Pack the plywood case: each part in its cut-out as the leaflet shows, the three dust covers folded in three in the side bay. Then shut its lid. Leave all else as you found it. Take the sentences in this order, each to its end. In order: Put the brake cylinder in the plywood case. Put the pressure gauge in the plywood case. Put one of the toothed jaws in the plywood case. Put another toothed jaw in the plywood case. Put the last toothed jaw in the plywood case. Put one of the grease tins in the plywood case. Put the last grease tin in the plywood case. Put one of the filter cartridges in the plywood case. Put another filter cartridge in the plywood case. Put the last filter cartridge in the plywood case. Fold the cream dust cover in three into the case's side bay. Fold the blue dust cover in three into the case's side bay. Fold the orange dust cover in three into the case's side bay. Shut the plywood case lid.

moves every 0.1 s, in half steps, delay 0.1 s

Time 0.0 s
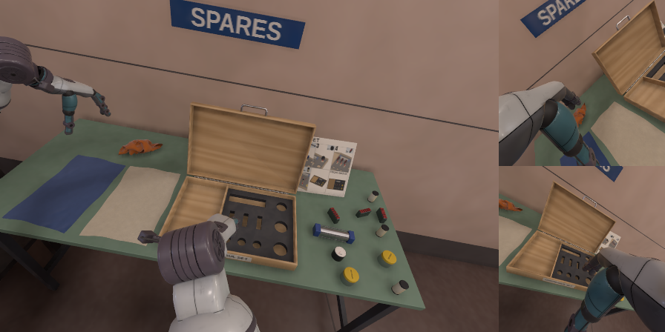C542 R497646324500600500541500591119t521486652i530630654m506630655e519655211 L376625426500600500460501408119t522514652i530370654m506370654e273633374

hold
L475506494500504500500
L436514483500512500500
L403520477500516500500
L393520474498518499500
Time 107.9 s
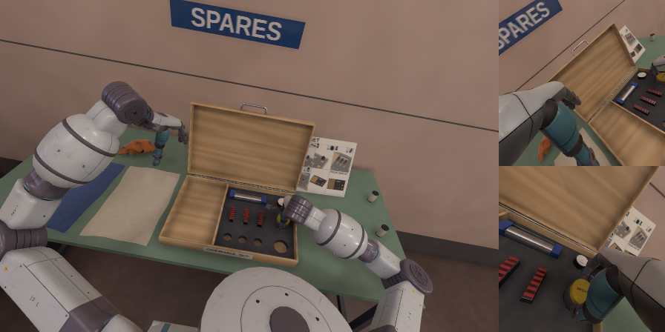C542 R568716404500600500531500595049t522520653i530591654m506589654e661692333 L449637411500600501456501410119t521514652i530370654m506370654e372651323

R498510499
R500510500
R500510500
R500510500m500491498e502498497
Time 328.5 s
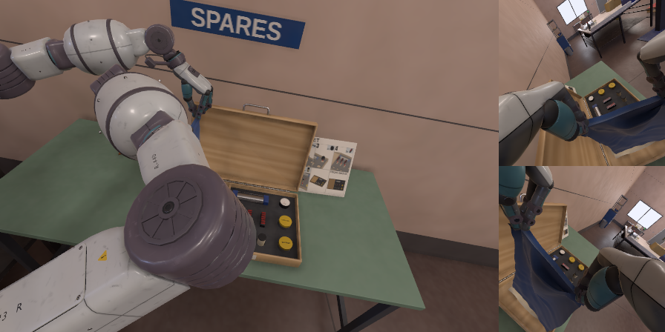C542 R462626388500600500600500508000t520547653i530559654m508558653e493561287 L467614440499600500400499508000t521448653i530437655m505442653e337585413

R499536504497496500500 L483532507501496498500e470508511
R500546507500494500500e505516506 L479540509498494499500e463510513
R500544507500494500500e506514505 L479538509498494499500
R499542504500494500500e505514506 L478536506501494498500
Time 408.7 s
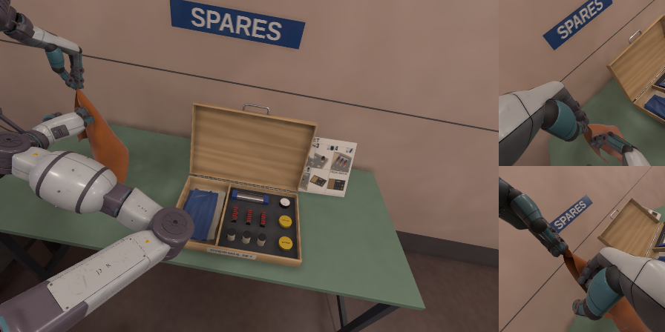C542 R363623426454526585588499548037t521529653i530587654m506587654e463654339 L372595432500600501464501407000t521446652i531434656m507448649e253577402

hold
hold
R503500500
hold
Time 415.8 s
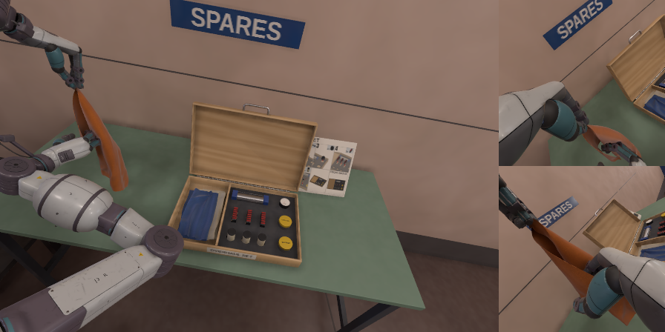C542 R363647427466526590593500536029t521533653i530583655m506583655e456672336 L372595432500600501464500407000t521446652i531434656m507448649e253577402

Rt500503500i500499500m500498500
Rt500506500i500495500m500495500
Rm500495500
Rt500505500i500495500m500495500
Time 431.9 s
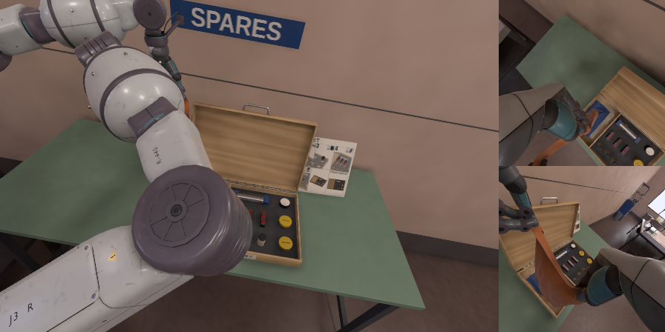C542 R450613390484599498598516516000t521550654i531564655m508559654e494564290 L455600439563574476569433473000t521446652i531433656m507448649e336566406

R548508495 L548506495
R548508495e513508475 L549506494
R549508494 L550506492
R550506492 L550508492
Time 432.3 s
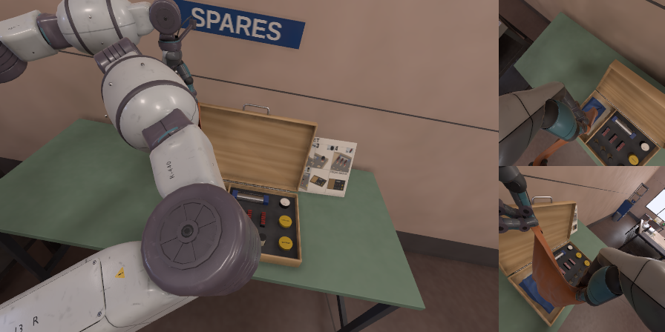C542 R460615389485599498598515515000t521550654i530564655m508560654e497567286 L465601438563574476569433473000t521446652i531433656m507448649e347568403

R552510493 L552508493e558504475
R554510494 L554512494
R554512494 L555510493
R555514493 L555514493
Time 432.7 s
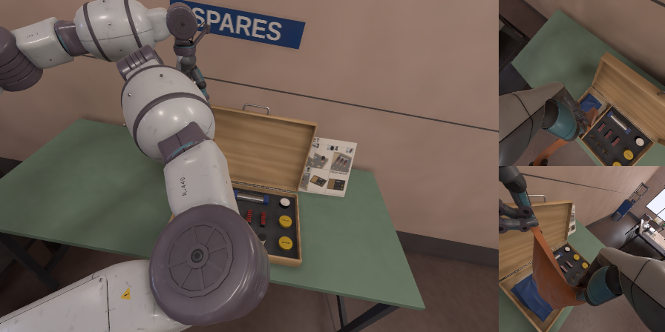C542 R473617387486599498598515515000t521551654i530564655m508560654e501571279 L477603436563574476569433473000t521446652i531433656m507448649e363571397

R556512494501500498500 L556512494
R552512493e510510475 L554514494
R534508495 L534508495
L512502497
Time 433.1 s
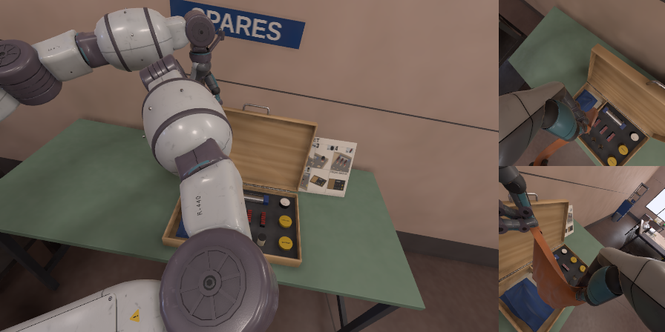C542 R483619386486599498598514515000t521551654i530564655m508560654e503573275 L488606435563574475569433473000t521446652i531433656m507448649e374574391

hold
hold
hold
hold
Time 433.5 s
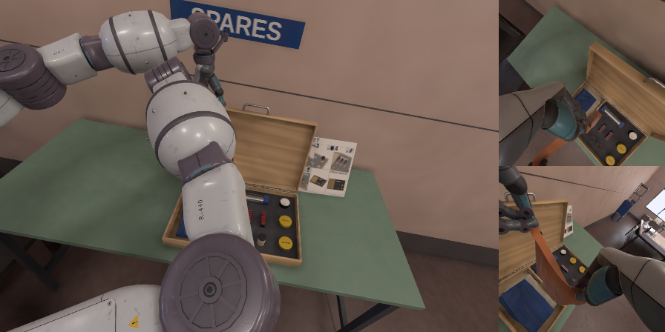C542 R484620386486599498598514515000t521551654i530564655m508560654e504573274 L489606435563574476569433473000t521446652i531433656m507448649e376574389

R504502498
L503500500
hold
L500500500
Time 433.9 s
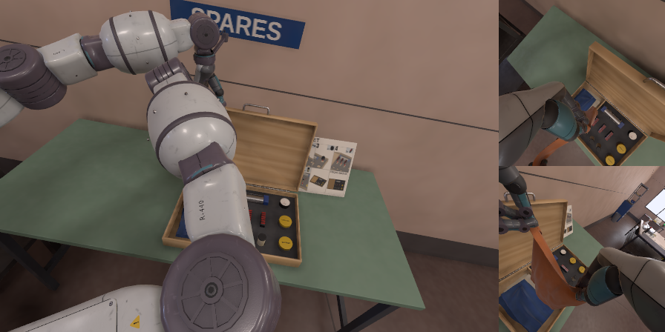C542 R485620386486599498598514515000t521551654i530564655m508560654e504573274 L490606435563574476569433473000t521446652i531433656m507448649e376574389

hold
hold
hold
hold
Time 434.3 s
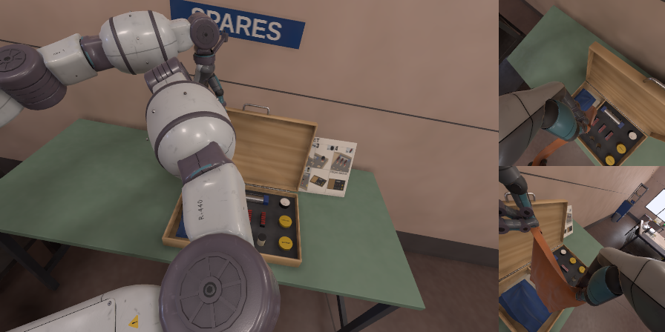C542 R484620386486599498598514515000t521551654i530564655m508560654e504573274 L489606435563574476569433473000t521446652i531433656m507448649e377575389

hold
R500500500
hold
hold
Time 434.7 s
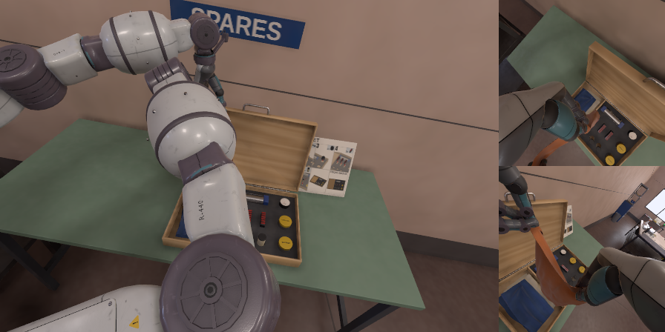C542 R485620386486599498598514515000t521551654i530564655m508560654e504573274 L489606435563574476569433473000t521446652i531433656m507448649e377575389

hold
hold
hold
hold
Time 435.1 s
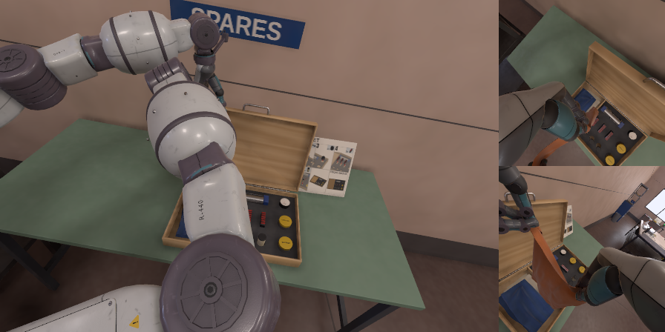C542 R485620386486599498598514515000t521551654i530564655m508560654e504573274 L490606435563574476569433473000t521446652i531433656m507448649e377575389

hold
hold
hold
hold
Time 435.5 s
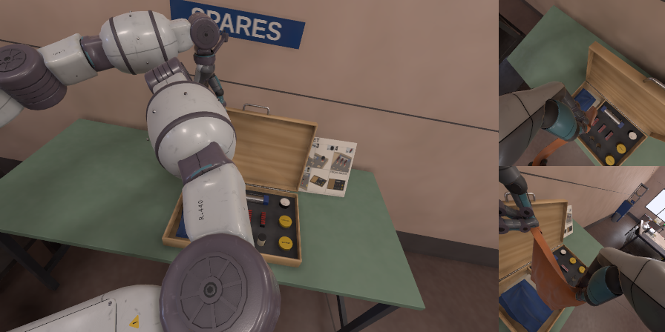C542 R485620386486599498598514515000t521551654i530564655m508560654e504573274 L489606435563574476569433473000t521446652i531433656m507448649e377575389

hold
hold
hold
hold
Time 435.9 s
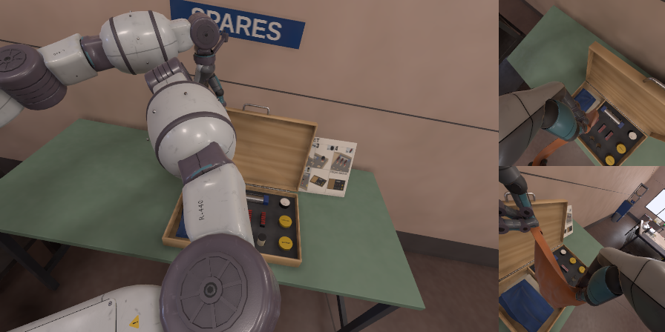C542 R485620386486599498598514515000t521551654i530564655m508560654e504573274 L489606435563574476569433473000t521446652i531433656m507448649e377575389

hold
hold
hold
hold
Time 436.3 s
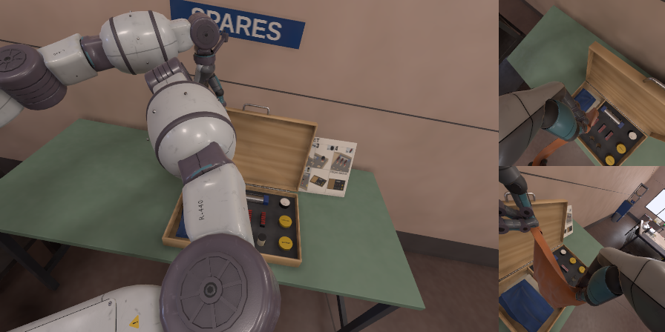C542 R485620386486599498598514515000t521551654i530564655m508560654e504573274 L489606435563574476569433473000t521446652i531433656m507448649e377575389

hold
hold
hold
hold
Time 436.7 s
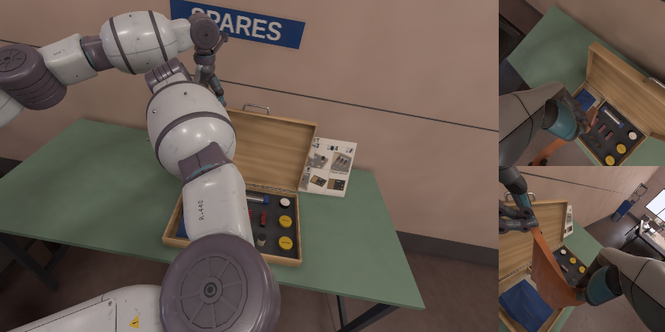C542 R485620386486599498598514515000t521551654i530564655m508560654e504573274 L489606435563574476569433473000t521446652i531433656m507448649e377575389

hold
hold
hold
hold
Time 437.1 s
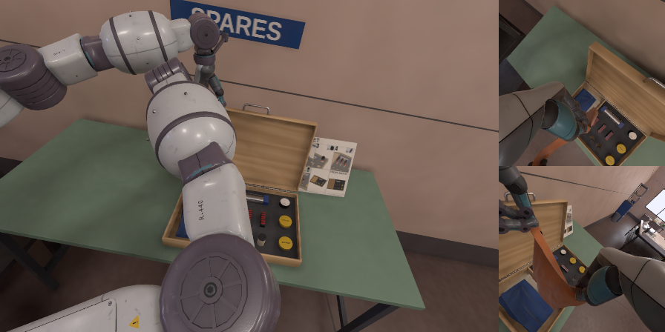C542 R485620386486599498598514515000t521551654i530564655m508560654e504573274 L489606435563574476569433473000t521446652i531433656m507448649e377575389

hold
hold
hold
R506516499 L494518501500494500500
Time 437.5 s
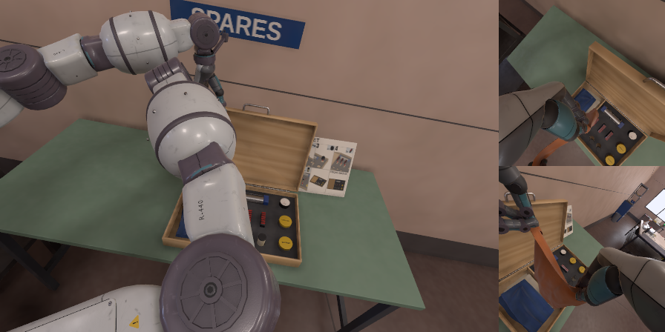C542 R485620386486599498598514515000t521551654i530564655m508560654e504573274 L489606435563574476569433473000t521446652i531433656m507448649e377575389

R510530500 L489534502499488502500
R512538501 L486544502499486502500e468504527
R509532501 L489540502500488500500
R507532500 L490536500500488500500
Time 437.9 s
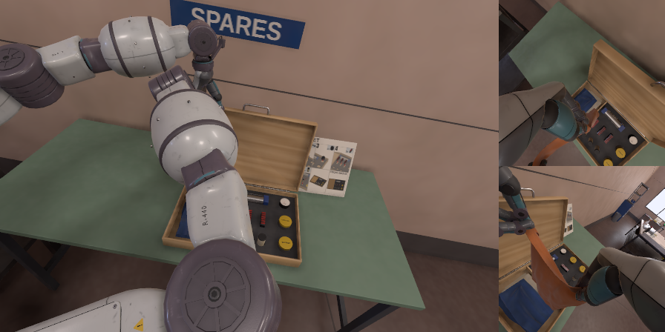C542 R487626386486599498598514515000t521551654i530564655m508560654e505577274 L488613435564574481571433479000t521446652i531433656m507448649e370575394

R504528501 L490532500499490502500
R503528500e502504501 L491530499499492502500
R503526500 L493530500500494500500
R500524500 L494524501500496500500
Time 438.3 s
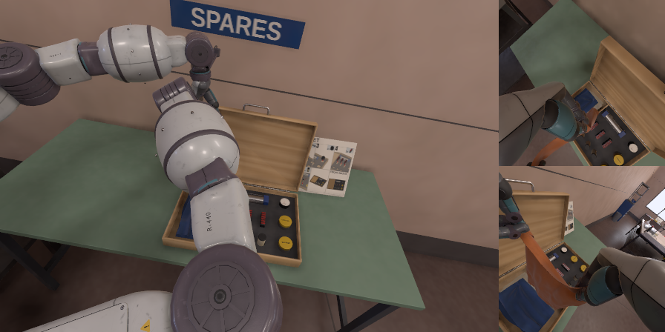C542 R487631386486599498598514515000t521551654i530564655m508560654e506579274 L486619435565575485573433483000t521446652i531433656m507448649e367577397

R497522500 L493524500
R489518502498500499500 L490518500499498502500
R479516502 L483516503
R468516504 L474516506
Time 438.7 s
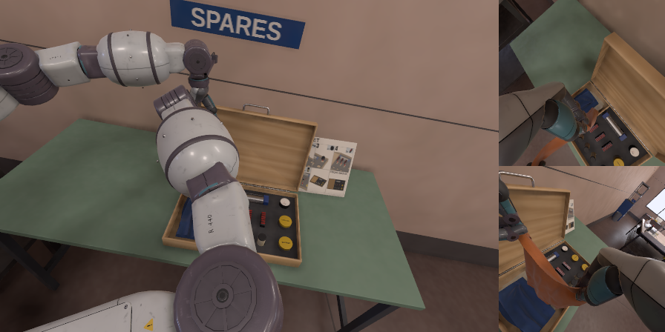C542 R487636386486599498598514515000t521551654i530564655m508560654e506580274 L485624435565575486573434485000t521446652i531433656m507448649e364579400

R460514504 L469516505
R459518505 L468518504
R462522505 L469520505
R465526504e493500520 L471526506e464502519
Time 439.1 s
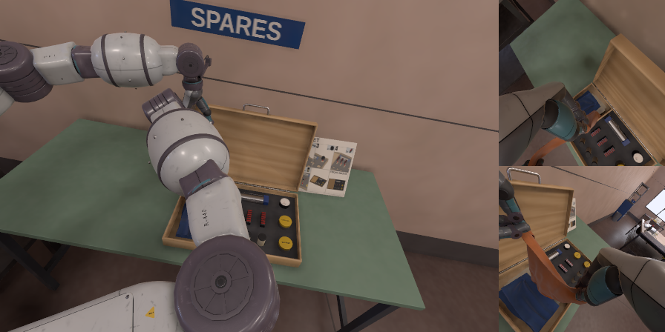C542 R478640387487599498598513515000t521551654i530564655m508560654e505581279 L478628436565575487573434485000t521446652i531433656m507448649e355580405

R463528503e493498520 L472528505
R462530505 L470528503
R460532504 L469530502
R460534504 L468534504
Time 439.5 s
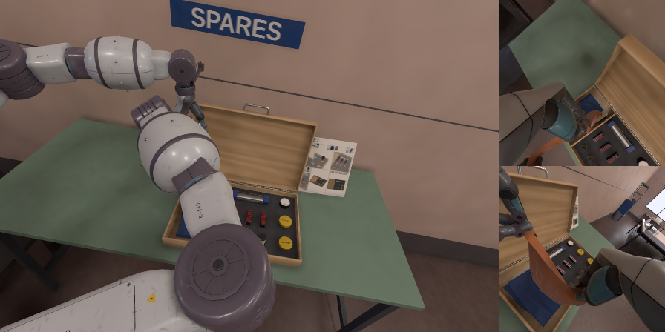C542 R471645387487599498598513515000t521551654i530564655m508560654e504581282 L473633437565575487573434485000t521445652i531433656m507448649e350580408

R459536505 L466538505
R461540506 L466540505
R459544505e492510529 L465542504e460510518
R459546505e491510530 L463544503e461508516
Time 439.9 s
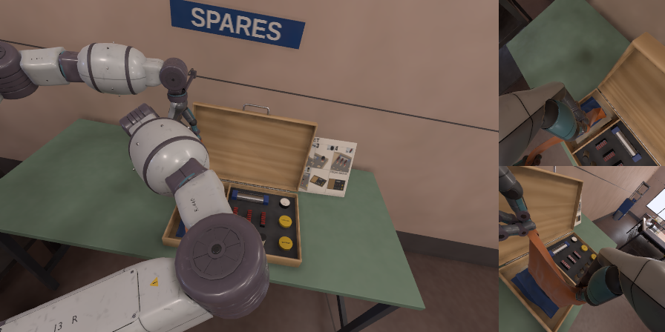C542 R463653388487599498598513515000t521551654i530564655m508560654e503584288 L466641438565575487573434485000t521445652i531433656m507448649e342583412

R458548504e491514533 L463544503
R458550504e490516535 L462550505
R459548505 L465548504
R475530504 L478530504
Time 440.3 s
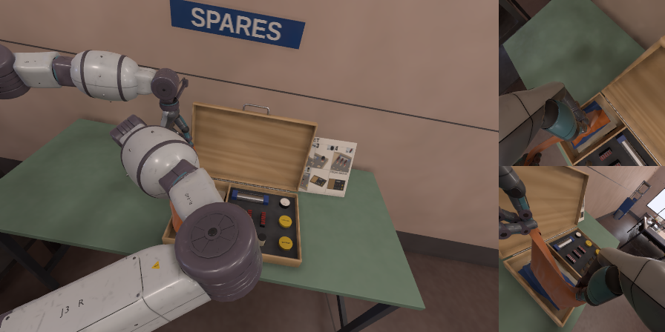C542 R454663389487599498598513515000t521551654i530564655m508560654e501586295 L458651438565575487573434485000t521445652i531433656m507448649e334586415

R490512500
L501498498
hold
hold
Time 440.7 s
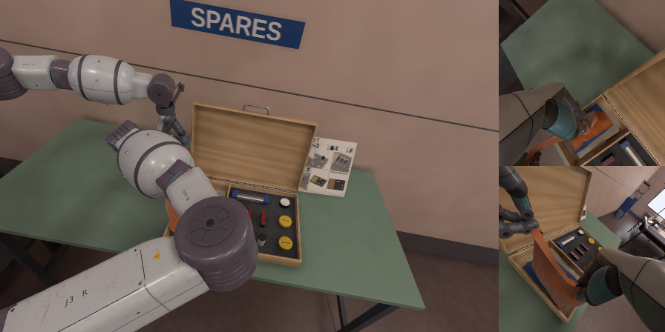C542 R450667390487599498598513515000t521551654i530564655m508560654e500588298 L455655439565575486573434485000t521445652i531433656m507448649e331588416

hold
R498500503 L498500503
R498498503 L496500505
hold
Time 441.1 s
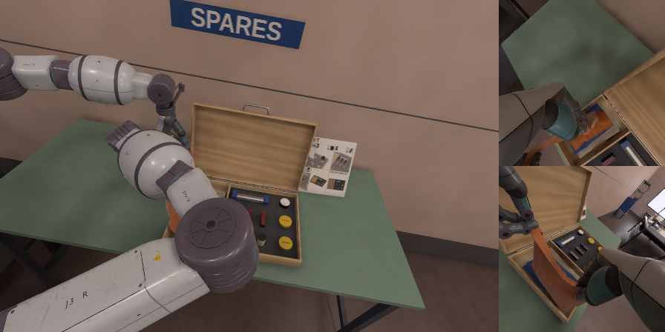C542 R450667390487599498598514515000t521551654i530564655m508560654e500588298 L455655439565575486573434485000t521445652i531433656m507448649e331588416

hold
hold
hold
L500500500
hold
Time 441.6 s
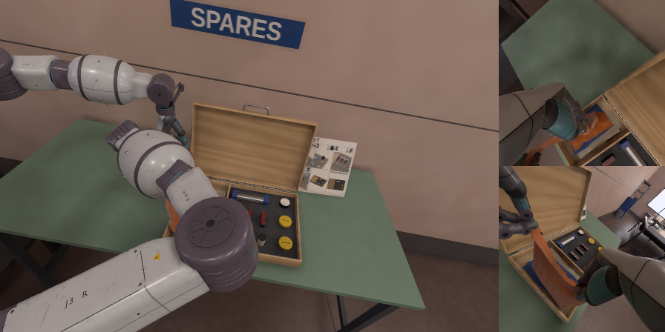C542 R450667390487599498598514515000t521551654i530564655m508560654e500588298 L455655439565575486573434485000t521445652i531433656m507448649e331588416

hold
R526476494 L528476495
R553454491 L553452491501502498500
R564442490 L565440488501504498500
R560446489e513480455 L560446489e560478475
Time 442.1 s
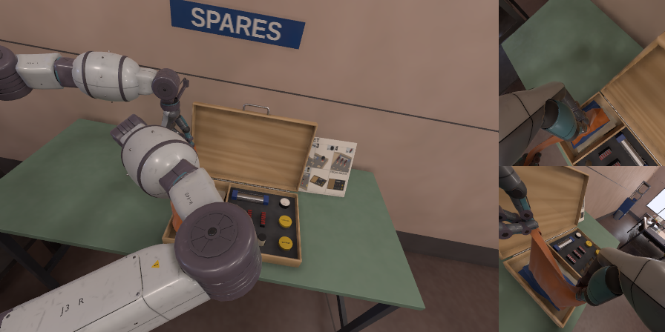C542 R459659389487599498598514515000t521551654i530564655m508560654e503586291 L463647438565574486573433484000t521445652i531433656m507448649e339586413

R550444492e508478459 L552446493500502500500e555476475
R541446495500500500500e506480465 L542446496501504498500e549478476
R534448495e504482471 L537450497
R531448495 L532448496501504498500
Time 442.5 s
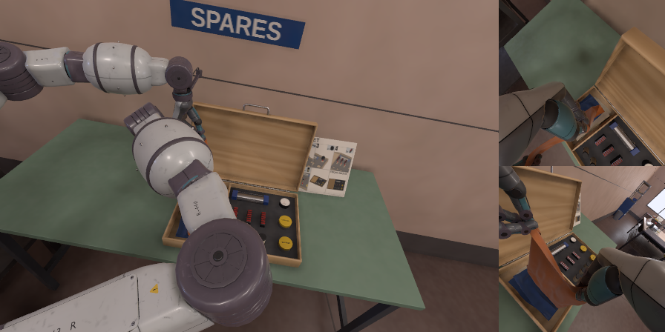C542 R468648387486599498598514515000t521551654i530564655m508560654e504582283 L473636437565574484572433482000t521445652i531433656m507448649e350582408

R528448495 L527448497
R521448495 L521452498500504500500
R511448498 L516452499500504500500
R506450499500500500500e493476493 L507452500501504498500
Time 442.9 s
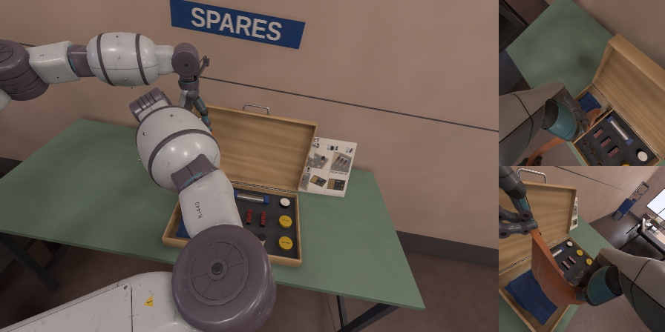C542 R473638387486599498598514515000t521551654i530564655m508560654e504579281 L477626436565574482572433480000t521445652i531433656m507448649e355579405

R499448502 L499450502501504498500
R492444501 L493446503500506500500e505474486
R484440501500498500500 L486444505500506500500e498472489
R482440502500496500500 L482446504500506500500e490476493
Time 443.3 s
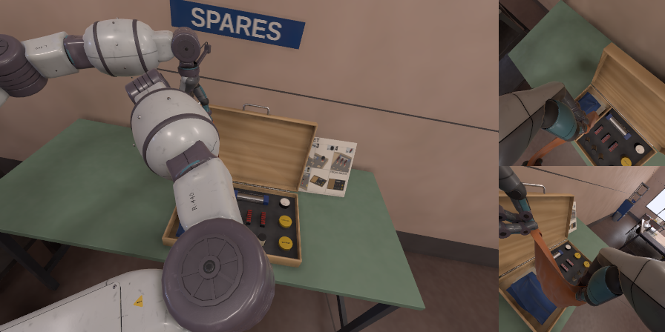C542 R472625387486599498598514515000t521551654i530564655m508560654e502573280 L476614437564574480571433477000t521445652i531433656m507448649e357574402

R475444504500496500500 L475450507500506500500e484480498
R469450505500496500500 L471456506500506500500e482480502
R468460507500496500500 L469468509500506500500e472484505
R466470505500496500500 L467480508500506500500
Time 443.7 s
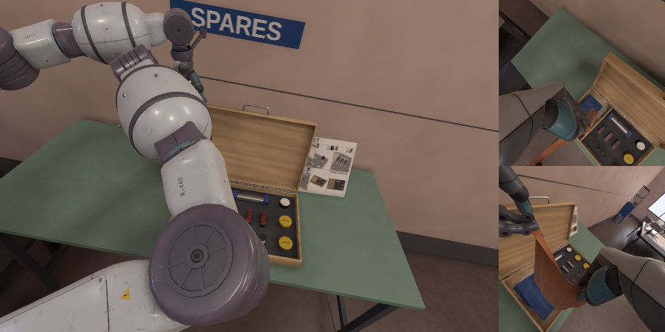C542 R467615387486599498597514518000t521551654i530564655m508560654e500569281 L472606437563574477570433474000t521445652i531433656m507448649e354570401

R460482508500494500500 L460488511500504500500
R454490509498494499500 L452498512500504500500
R445492512500494497500 L439502515500504500500
R434492516502492497500e479482529 L428502517498504499500
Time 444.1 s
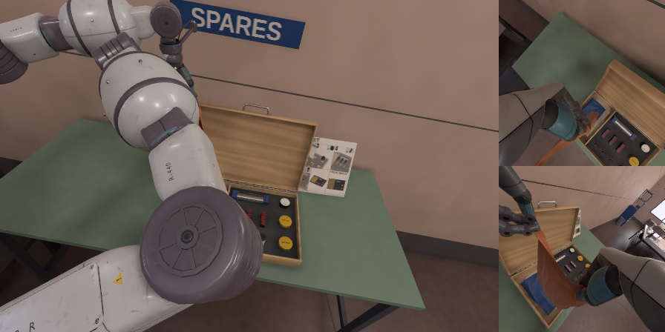C542 R458611389487599497597513522000t521551654i530564655m508560654e497566285 L463604439562574476569433472000t521445652i531433656m507448649e346569404

R428492517502492497500e474478533 L419502520498504499500e421498524
R426490518502492497500e471478536 L416504521e419498520
R428490517504492495500e470480538 L418504522499504502500e423502518
R434492516505492496500e473482535 L422506520e427506516
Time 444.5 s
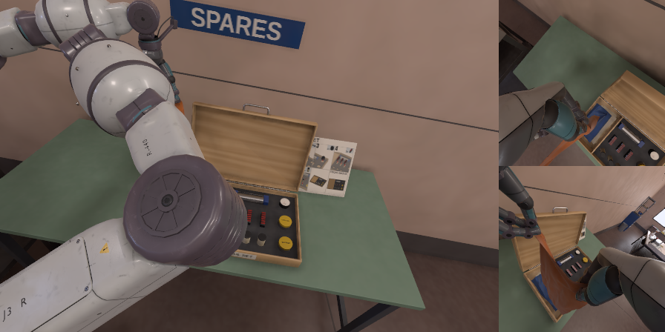C542 R443609393490599499596510527000t521551654i530564655m508560654e491561292 L446604443562574474568432470000t521445652i531433656m507448649e329569409

R443492518504492498500e473484530 L430508518e433508514
R453492518504492498500 L438510517500502500500e443506511
R461492514502492497500 L448512514
R466490513502492497500 L456512513500502500500
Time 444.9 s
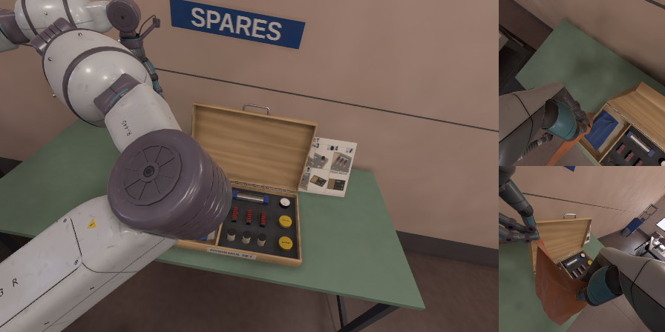C542 R431608396492600501594507533000t521551654i530564655m508560654e486558299 L431606447562574473567433469000t521445652i531433656m507448649e314570412

R472494512503494500500 L457520511499502502500
R473494513503494500500 L457524511499504502500
R473496513504494498500 L459526512
R472496515504492498500 L460528511
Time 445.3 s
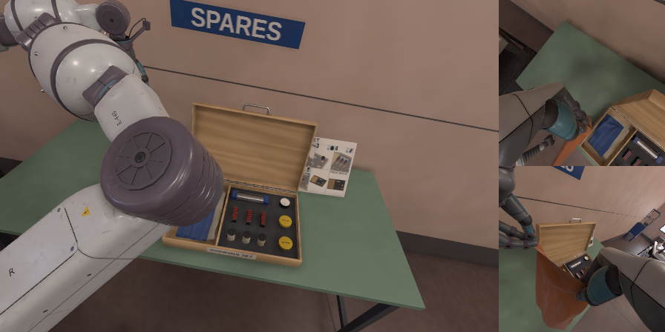C542 R425606399494600503593505538000t521551654i530564655m508560654e482556303 L422610449561574472567433468000t521445652i531433656m507448649e305573414

R474500516503492500500 L461532506500502500500
R478500516503494500500 L464536506e459514502
R483500517504494498500 L466540505
R485500517504494498500e489494509 L470542503499502502500
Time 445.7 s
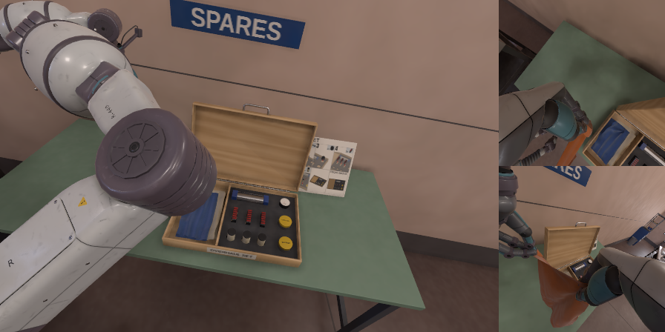C542 R420606402494600505591503542000t521551654i530563655m508560654e480556306 L414618451561574471567433468000t521445652i531433656m507448649e296577415

R487504518503494500500e490496510 L472546502
R490504520503494500500 L476546500
R495504521504494498500 L481546499
R499504519504494498500 L486546495500502500500
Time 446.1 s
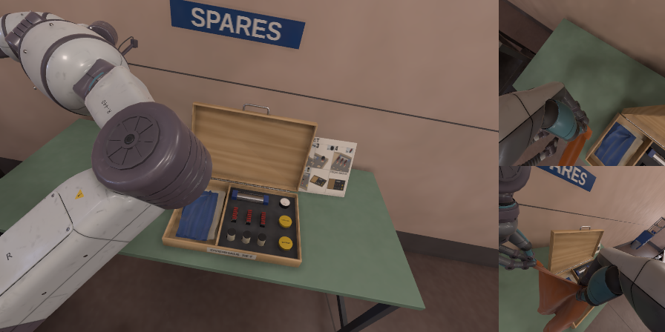C542 R418607406495600506589501546000t521551654i530563655m508560654e478555309 L408627451560574471567433467000t521445652i531433656m507448649e290581415

R499502512 L492530497
hold
L500500500
hold
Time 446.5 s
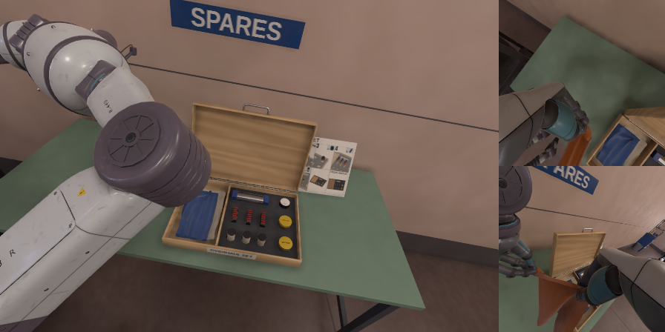C542 R417607409496600507588500548000t521551654i530563655m508560654e477556310 L407632450560574470566433467000t521445652i531433656m507448649e287584416

hold
hold
hold
L500500500
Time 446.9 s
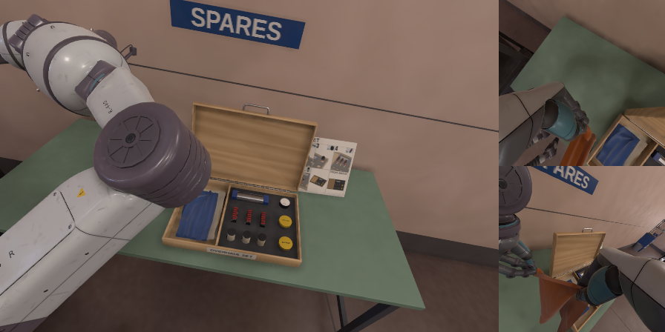C542 R417607409496600508588500548000t521551654i530563655m508560654e477556310 L407632450560574470566433467000t521445652i531433656m507448649e287584416

hold
hold
hold
hold
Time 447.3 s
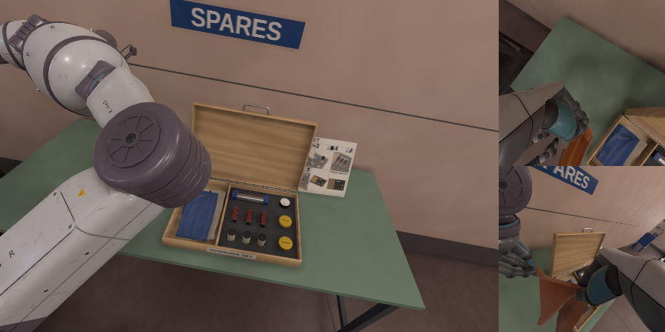C542 R417607409496600508588500548000t521551654i530563655m508560654e477556310 L407632450560574470566433467000t521445652i531433656m507448649e287584416

hold
hold
hold
hold
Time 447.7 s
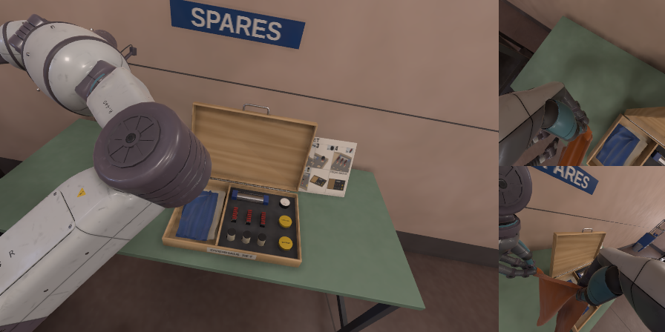C542 R417607409496600508588500548000t521551654i530563655m508560654e477556310 L407632450560574470566433467000t521445652i531433656m507448649e287584416

hold
R500500500
hold
hold
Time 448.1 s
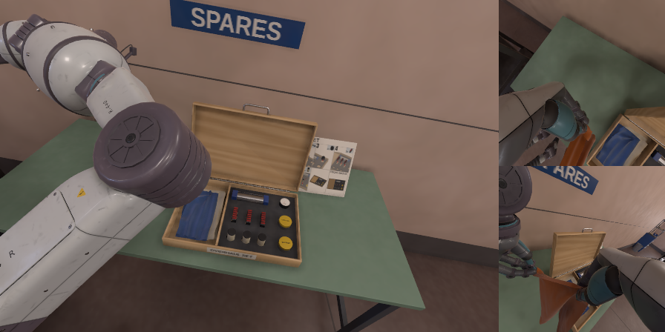C542 R417607409496600508588500548000t521551654i530563655m508560654e477556310 L407632450560574470566433467000t521445652i531433656m507448649e287584416

hold
hold
hold
hold
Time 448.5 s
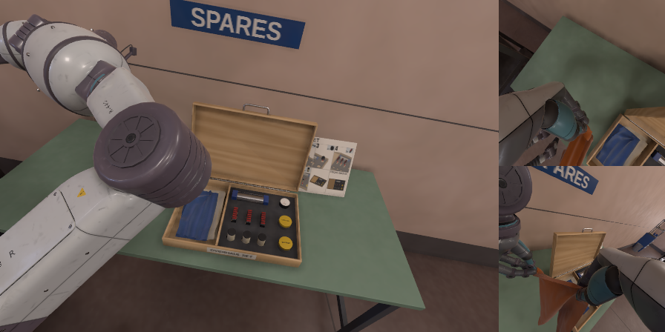C542 R417607409496600508588500548000t521551654i530563655m508560654e477556310 L407632450560574470566433467000t521445652i531433656m507448649e287584416

hold
hold
hold
hold
